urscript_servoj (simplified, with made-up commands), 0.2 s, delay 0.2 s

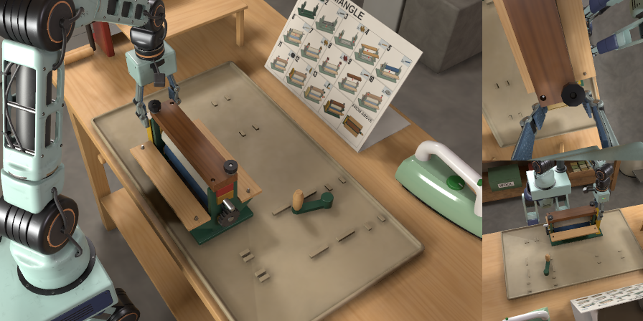R joints -31 17 4 111 -2 53 126, 392 242 154, 0 0 -100, -100 0 0, 67. Torso joints 369. Base. Camera -9 -695 1112, 37 55 -75, 83 -56 0
servoj([-0.5369, 0.2911, 0.0649, 1.9315, -0.0294, 0.9186, 2.1914])
rq_move(130)
set_torso([0.369])
set_base([0.000, 0.000, 0.0000])

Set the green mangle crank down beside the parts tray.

servoj([-0.5375, 0.2885, 0.0648, 1.9317, -0.0300, 0.9200, 2.1928])
rq_move(106)
set_base([0.000, 0.000, 0.0001])
